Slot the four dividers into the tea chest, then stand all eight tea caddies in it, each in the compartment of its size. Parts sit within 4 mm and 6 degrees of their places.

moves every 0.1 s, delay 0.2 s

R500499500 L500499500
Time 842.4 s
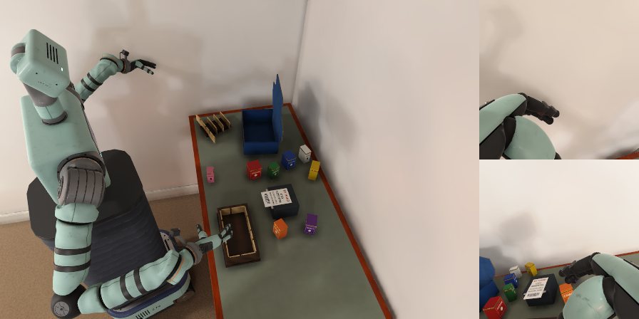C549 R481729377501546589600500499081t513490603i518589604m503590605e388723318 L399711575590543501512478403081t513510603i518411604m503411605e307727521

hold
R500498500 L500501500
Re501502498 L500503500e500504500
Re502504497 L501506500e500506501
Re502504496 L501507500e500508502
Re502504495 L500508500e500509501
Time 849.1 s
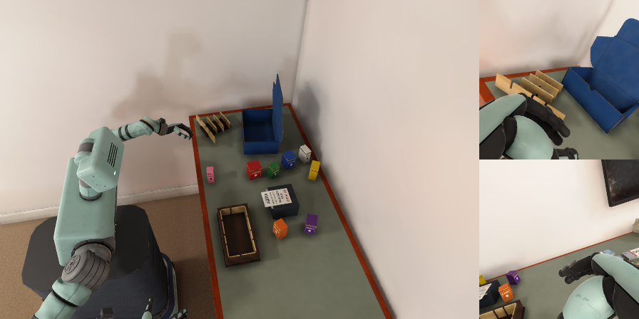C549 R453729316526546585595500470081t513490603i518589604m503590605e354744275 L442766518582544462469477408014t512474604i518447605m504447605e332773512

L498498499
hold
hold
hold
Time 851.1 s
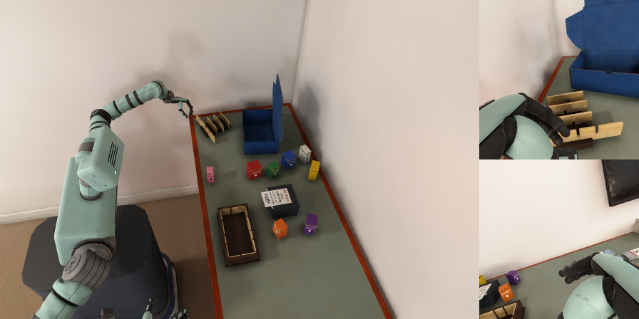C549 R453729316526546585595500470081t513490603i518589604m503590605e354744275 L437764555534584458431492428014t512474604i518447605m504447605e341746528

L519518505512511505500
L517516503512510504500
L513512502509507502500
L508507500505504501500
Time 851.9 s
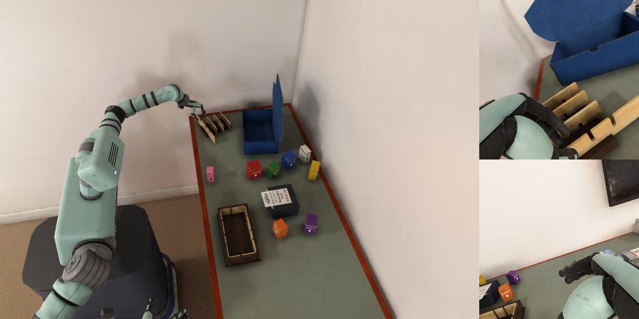C549 R453729316526546585595500470081t513490603i518589604m503590605e354744275 L449776562514596477415500448014t512474604i518447605m504447605e355745532

hold
Lt500504501i500495502m500503498
Lt500515502i499483503m500512488
Lt500527501i497472501m501515474
Lt501529499i496471497m502512465
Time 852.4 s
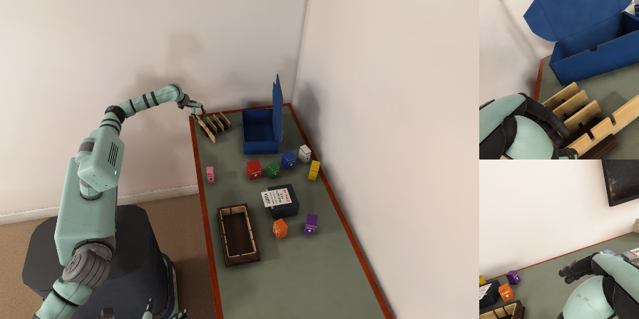C549 R453729316526546585595500470081t513490603i518589604m503590605e354744275 L449776562514596476415500448015t512475605i518446605m504448604e355745532

Lt500523497i496481496m501504472
Lt500513497
Lm500500494
Li500498499m500500498
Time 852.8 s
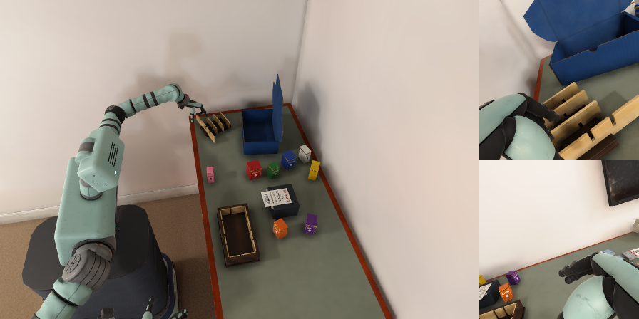C549 R453729316526546585595500470081t513490603i518589604m503590605e354744275 L449776562514596476415500448053t513505605i514415605m505464568e355745532

Lt500498501i500503501
Lt501492501i500508500
Lt501489497i500512492
Lt500489494i500511489
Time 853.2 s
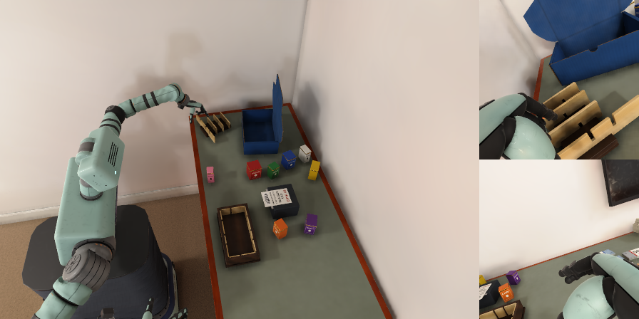C549 R453729316526546585595500470081t513490603i518589604m503590605e354744275 L449776562514596476415500448059t512510603i513414605m505464563e355745532

Lt499490491i500510487
Lt499495493i501510493
Li501510497
Li501510499
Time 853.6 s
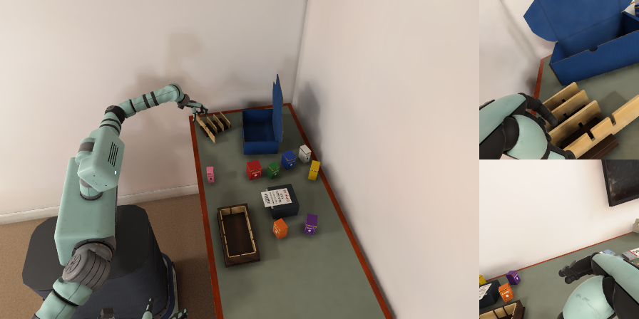C549 R453729316526546585595500470081t513490603i518589604m503590605e354744275 L449776562514596476415500448032t509490603i513429595m505463563e355745532

Lt500502490i501511500
Lt500494493i500505500
Lt501490495i501505500
Lt501490498i500503500
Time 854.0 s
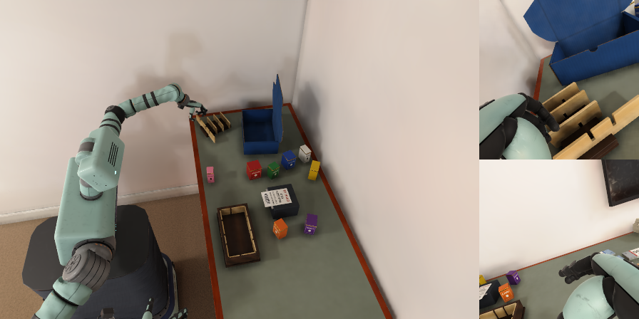C549 R453729316526546585595500470081t513490603i518589604m503590605e354744275 L449776562514596476415500448027t513493595i514442592m505463563e355745532

Lt501490499
Lt501490500
Lt500499499i501505498m500500499
Li500501500m501500500
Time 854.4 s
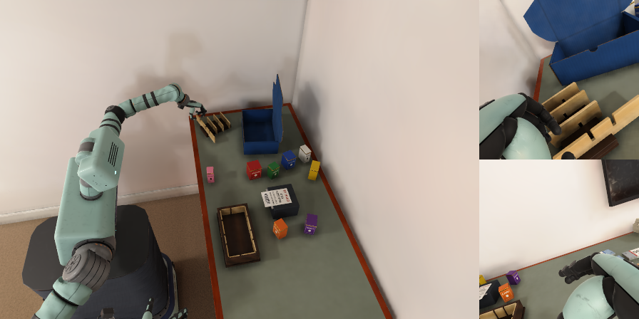C549 R453729316526546585595500470081t513490603i518589604m503590605e354744275 L449776562514596476415500448013t514481591i515447592m505463563e355745532

Lt501499500m501500500
Lt501497500m500500501
Lt501496500i500499500m499500500
Lt500497498i501503498
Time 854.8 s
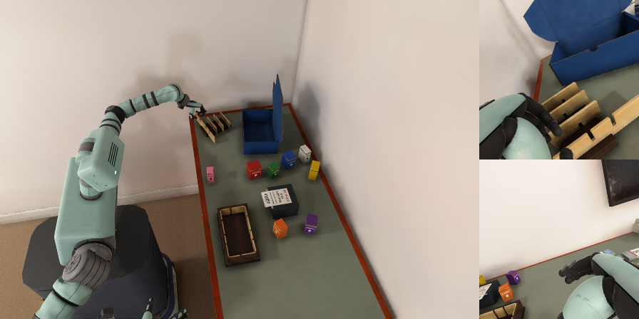C549 R453729316526546585595500470081t513490603i518589604m503590605e354744275 L449776562514596476415500448010t514478590i515448592m506464562e355745532

Lt500498500i500499500
hold
hold
hold
hold
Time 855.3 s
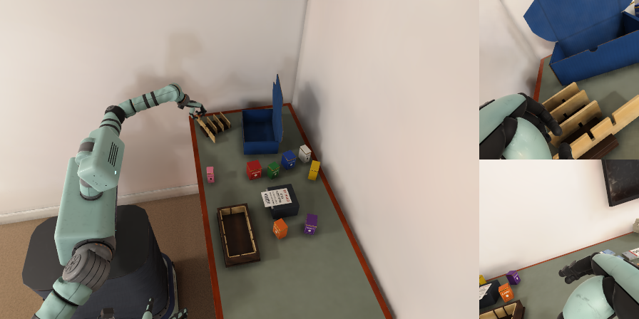C549 R453729316526546585595500470081t513490603i518589604m503590605e354744275 L449776562514596476415500448006t515474590i515447592m505464562e355745532

L499498499
hold
L499498499
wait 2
L503500500
L507504501
L511510501
L513515499
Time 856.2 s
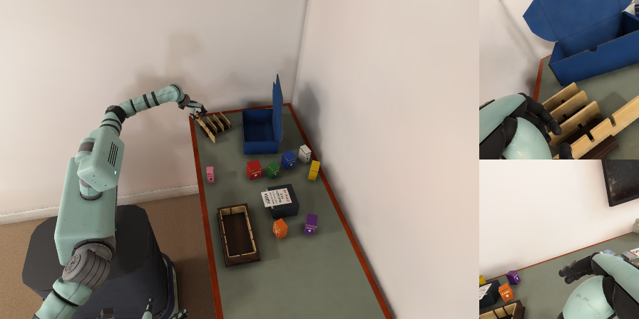C549 R453729316526546585595500470081t513490603i518589604m503590605e354744275 L450777562514596476415500448006t515474590i515447592m505464562e356745532

L509516497
L503515496
L501514496
L501513496
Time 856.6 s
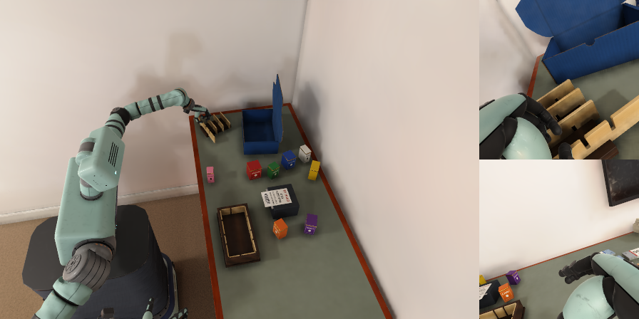C549 R453729316526546585595500470081t513490603i518589604m503590605e354744275 L455784561514596476415500448006t515474590i515447592m505464562e360748532

L501509496
L500505497
hold
hold
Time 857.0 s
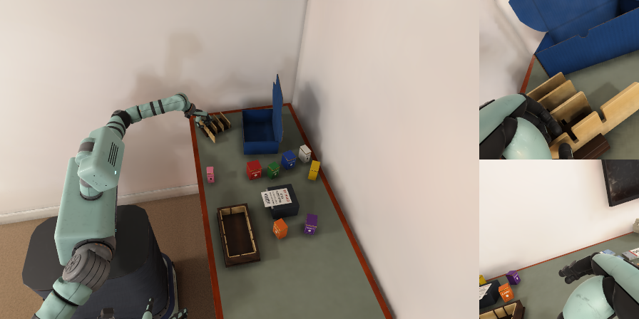C549 R453729316526546585595500470081t513490603i518589604m503590605e354745275 L455790560514596476415500448006t515474590i515447592m505464562e361752532

Lt500499500i500503500
Lt500497500i501505500
Li501505500
Lt500497500i501505500
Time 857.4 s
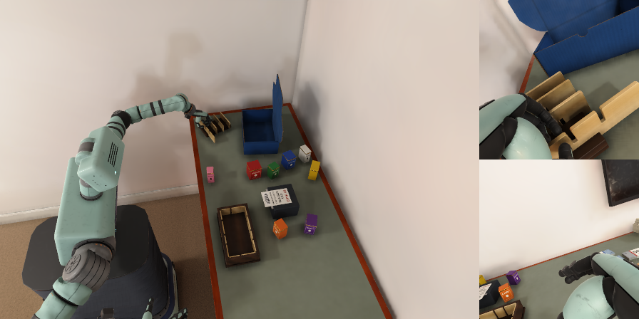C549 R453729316526546585595500470081t513490603i518589604m503590605e354745275 L455790560514596476415500448005t515473591i515448592m505464562e361752531

Lt500497500i500505500
Li500505500
Lt499497500i500504499
Lt500495497i501506496
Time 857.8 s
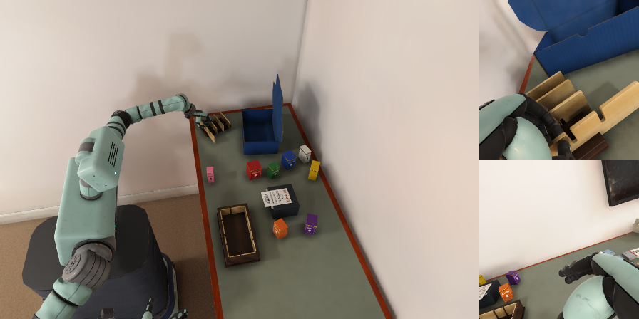C549 R453729316526546585595500470081t513490603i518589604m503590605e354744275 L455790560514596476415500448000t515470591i516454592m505464562e361752531

Lt501489493i502511492m500500498
Lt502488492i503512491m500500497
L499499500t501490493i502511492
Lt501490495i502511494m501500497
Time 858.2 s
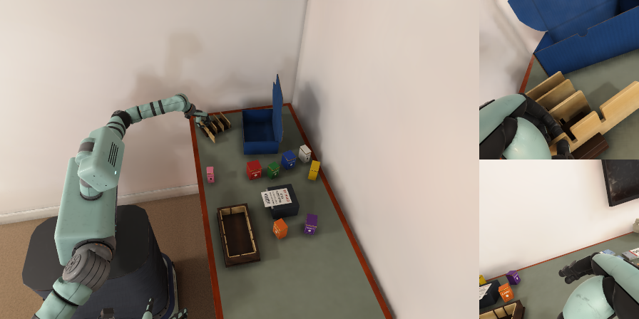C549 R453729316526546585595500470081t513490603i518589604m503590605e354745275 L455790560514596476415500448000t515469590i516455592m505464560e361752531

Lt501493496i502508495
Lm500500497
Lt501492496i502508495
Lm500500497
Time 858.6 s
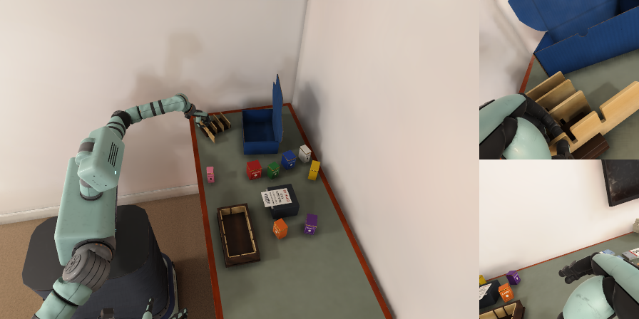C549 R453729316526546585595500470081t513490603i518589604m503590605e354745275 L455790560514596476415500448000t515469590i516456592m505464556e361752531

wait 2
L499490499m500499499
L499481499
L499474499
L500468499500501500500
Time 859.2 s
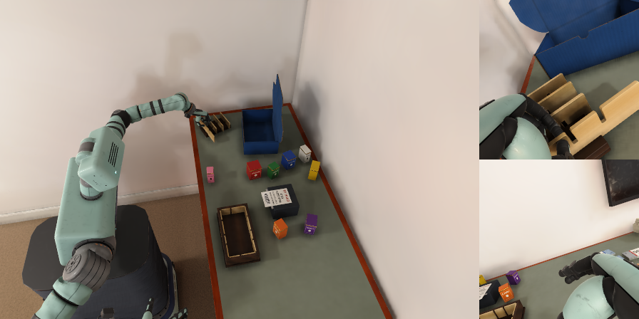C549 R453729316526546585595500470081t513490603i518589604m503590605e354745275 L455788560514596477415500448000t515469590i516456592m506463554e360751532

L501462493500502499500
L503460484500502500500
L507469469500503500500e501484502
L511481455500503500500i502509495
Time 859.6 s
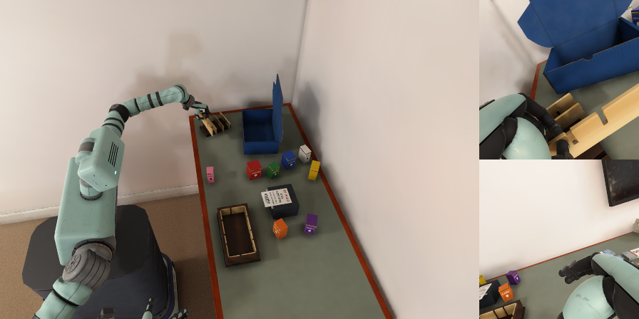C549 R453729316526546585595500470081t513490603i518589604m503590605e354745275 L456773558514596476414500449000t514469590i516456592m506463553e360744533

L512489449500503500500t502490495i502511493
L513492447499503500500t502488494i503512492
L513494447499504500500t502486492i503513490
Re501500499 L512495447499504499500t503485491i504515489e515487501
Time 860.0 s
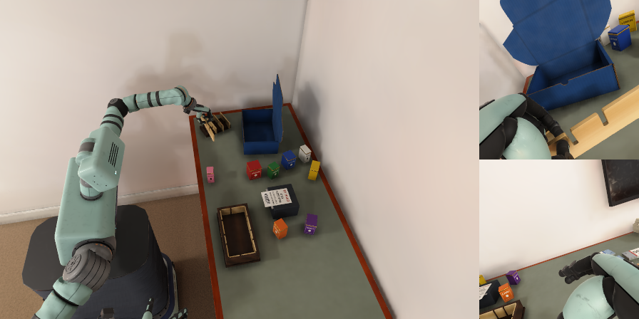C549 R453729316526546585595500470081t513490603i518589604m503590605e354745275 L461766538513596477412500453000t514469590i516456592m506463553e361736534

L512496447499503499500t503483490i504516488e519490500
Re502501500 L513496448499503500500e525496500
L514497448499503500500m500499499e531509500
L514496448500504499500i504516487e535517498
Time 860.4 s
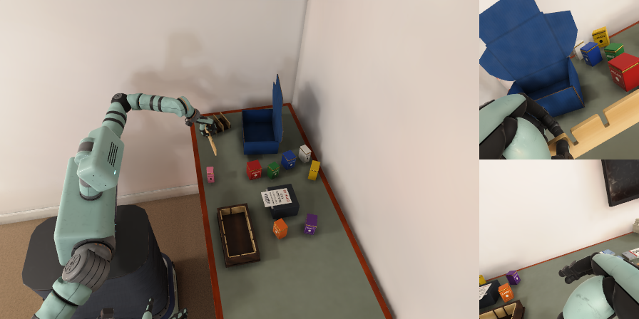C549 R453729316527546585595500470081t513490603i518589604m503590605e354745275 L467765515512596476410500457000t514469590i516456592m506463553e367729534

L512496447500504500500e539521496
L512496447499503500500
L513497447499503499500
L513498448499504500500
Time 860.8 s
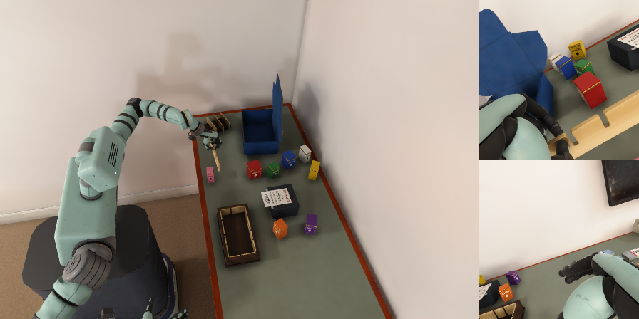C549 R453729316527546585595500470081t513490603i518589604m503590605e354745275 L473764492510596475408500462000t514469590i516456592m506462552e383735534

L513497448500504500500
L512497448500503500500
L512498448499503500500
L512498449499503499500e543509469
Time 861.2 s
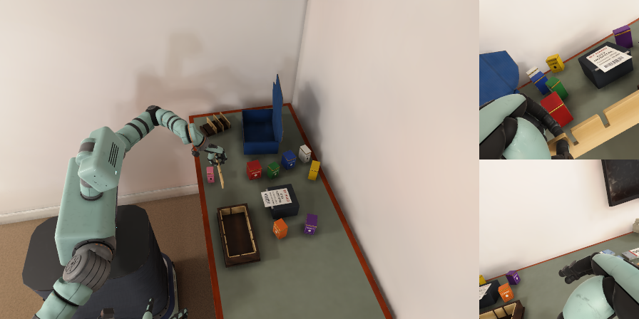C549 R453729316526546585595500470081t513490603i518589604m503590605e354745275 L480763468509596475406500466000t514469590i516456592m506462552e403741527

L513498449500503499500e541508466
L513498449500504500500e538504464
L512499448499504500500e535503462
L512499448499503499500e531503460
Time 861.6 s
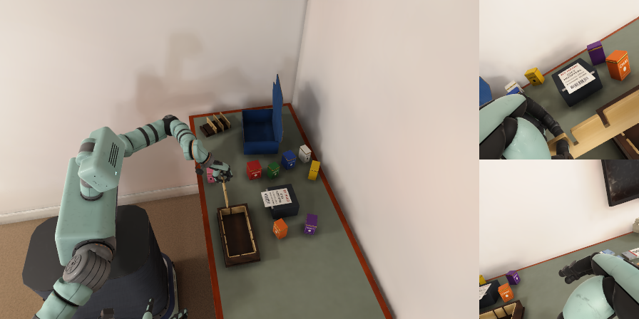C549 R453729316526546585595500470081t513490603i518589604m503590605e354745275 L486763445508596475404500471000t514469590i516456592m506462552e423744514

L512500449499503499500
L512501450499503500500
L512505451499503500500
L512510454499503499500
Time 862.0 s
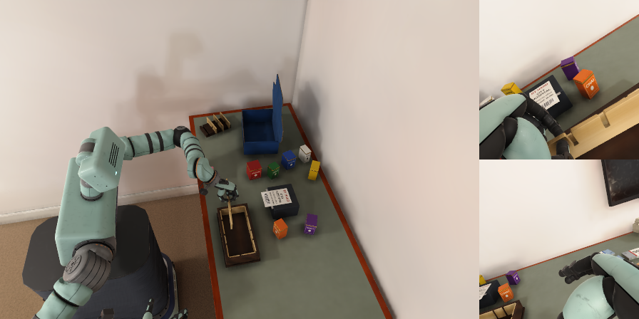C549 R453729316526546585595500470081t513490603i518589604m503590605e354745275 L492764421506596474403500476000t514469590i516456592m506462552e438744496

L508520470499502499500
L503526488499502500500
L500520499
L499510502t504485491i504515488
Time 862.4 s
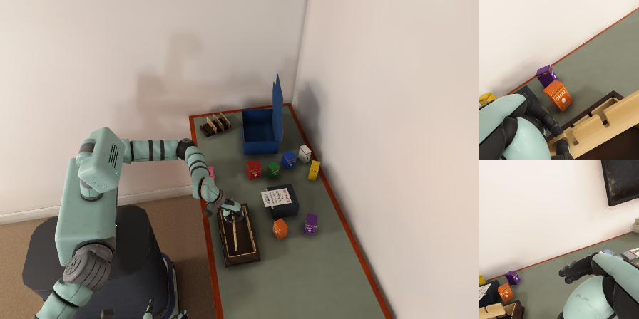C549 R453729315526546585595500470081t513490603i518589604m503590605e354745275 L497771404505596474402500480000t514469590i516456592m506462552e444747479

L499503501500500499500t503489495i503511492
L499500501t503493496i502508494
hold
hold
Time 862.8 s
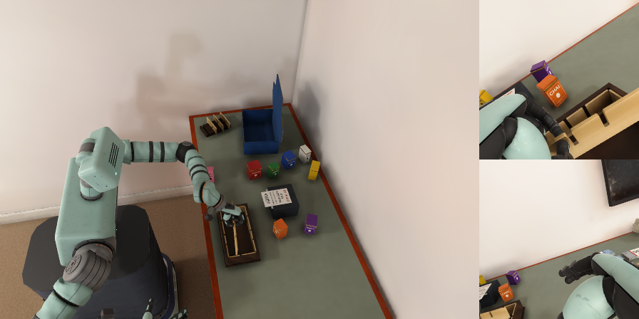C549 R453729316526546585595500470081t513490603i518589604m503590605e354745275 L497776404506596473402500480000t514469590i516456592m506462552e443751479

hold
hold
hold
L498498502
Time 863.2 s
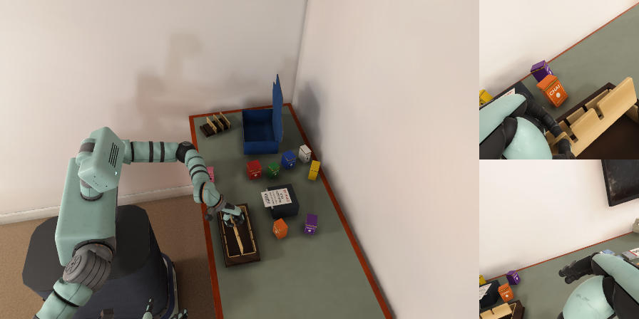C549 R453729316526546585595500470081t513490603i518589604m503590605e354745275 L497776404506596473402500480000t516470590i516456592m506462552e443751479

hold
hold
hold
L500498501500501500500
L500499501501504499500
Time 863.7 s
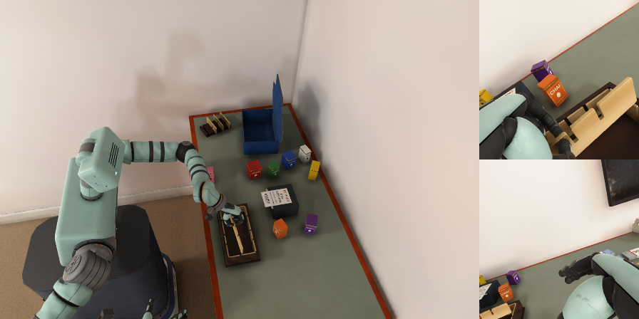C549 R453729316526546585595500470081t513490603i518589604m503590605e354745275 L497776405506596473402500480000t516470590i516456592m506462552e443751479

L501499501502506498500
L501499502503506498500t500492496
L500500501502505499500
L499501500
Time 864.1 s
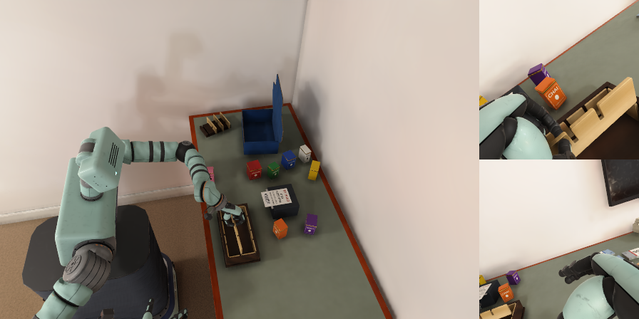C549 R453729316526546585595500470081t513490603i518589604m503590605e354745275 L497776405505597475401502487000t516470590i516456592m506462552e443751480

L499501500501501500500
L499502500502500500500
L499502499
L499501498501500500500
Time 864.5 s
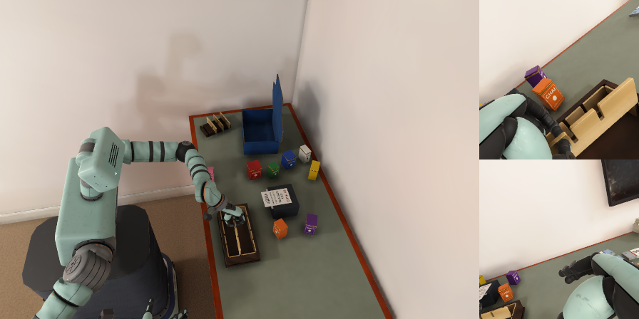C549 R453729316526546585595500470081t513490603i518589604m503590605e354745275 L498777405505597478401503490000t516470590i516456592m506462552e442751480

L499500499
L499500500
L499502500499500500500t500492496
L499503500498500499500t500491496i502509495
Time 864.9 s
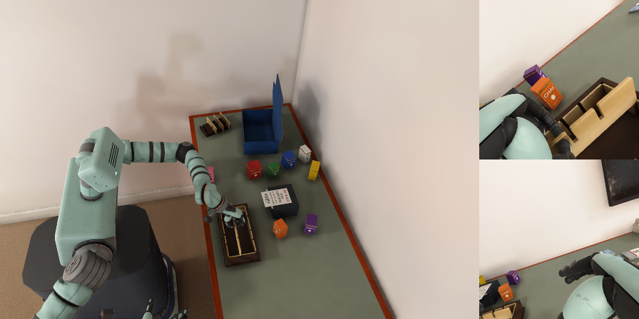C549 R453729316526546585595500470081t513490603i518589604m503590605e354745275 L498778404505598479401503490000t516470590i516456592m506462552e443751479

L499503501497500499500t500489495i502510494
L499504502497500500500t501488493i503512492
L499503502498500500500t501486492i503513491
Lt500491495i502509494
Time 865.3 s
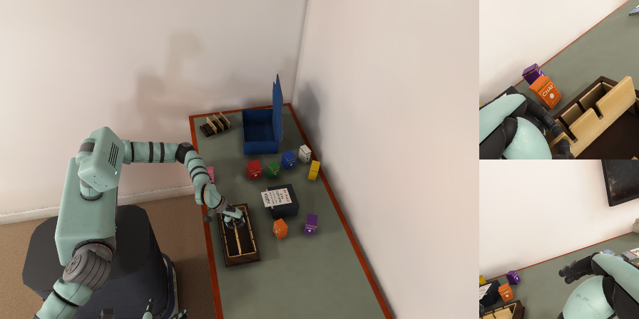C549 R453729316526546585595500470081t513490603i518589604m503590605e354745275 L498780404505597476401503490000t516469591i516456592m506462552e442753480

Lt500492496i502508495
hold
hold
L499503501499500499500
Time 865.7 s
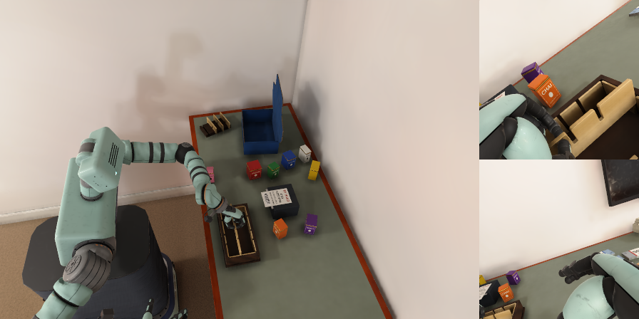C549 R453729316526546585595500470081t513490603i518589604m503590605e354745275 L498781405505597475401503490000t515469591i516456592m506462552e441754481

L498508501
L498509501
L499509502499500500500t500491495i502509494
L499509502t500492496i502508495
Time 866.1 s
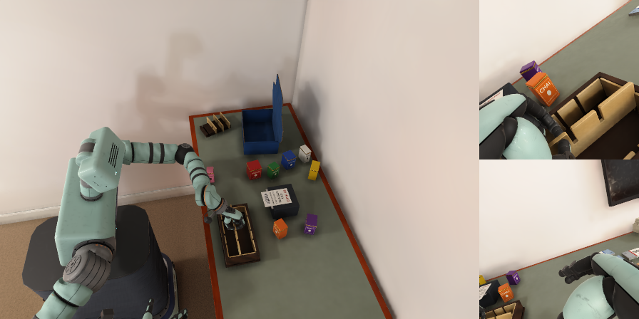C549 R453729316526546585595500470081t513490603i518589604m503590605e354745275 L497784404506596474401504490000t516469591i516456592m506462552e441756481

L498507501499500499500
L499505501t500490495i502510494
L499503501t500492496i502508495
Lt500497499i501503499
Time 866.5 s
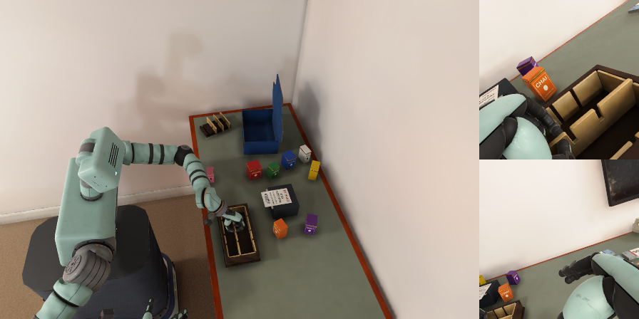C549 R453729316526546585595500470081t513490603i518589604m503590605e354745275 L497788405507596473401504490000t516469591i516456592m506462552e439759481

L499499500t500501500i500499500
Lt500502500
Lt500502500i499498500
Lt500503500i499497500
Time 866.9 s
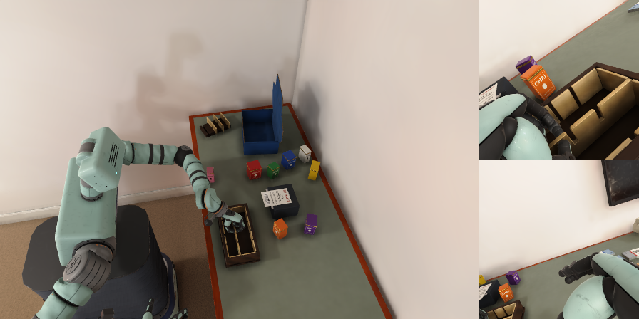C549 R453729316526546585595500470081t513490603i518589604m503590605e354745275 L498789405507596473401504490000t516470591i516455593m506462552e439760481

Lt500505500i499493500m500501502
Lt499503499i499494499m500501505
L499499501t499500499m500502506
Lm500501506
Lt500499500m500500505
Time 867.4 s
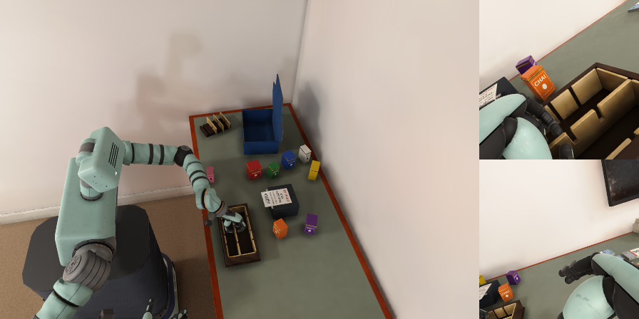C549 R453729316526546585595500470081t513490603i518589604m503590605e354745275 L498789405507596473401504490006t515475591i515449592m506463554e439760481

hold
hold
Lm500500501
hold
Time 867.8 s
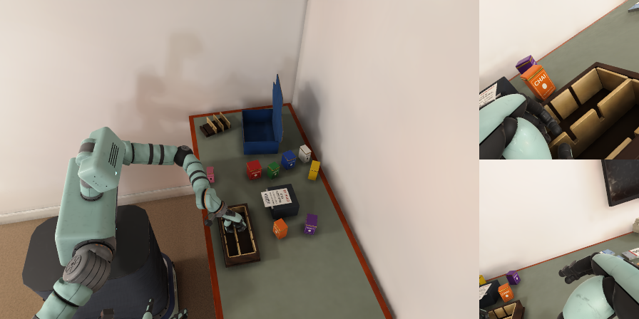C549 R453729316526546585595500470081t513490603i518589604m503590605e354745275 L498789405507596473401504490006t515474590i515447592m506463561e439760481

hold
L499490501
L498480502500499500500
L498469508502498501500
L497462516505497501500
L495471532507497501500
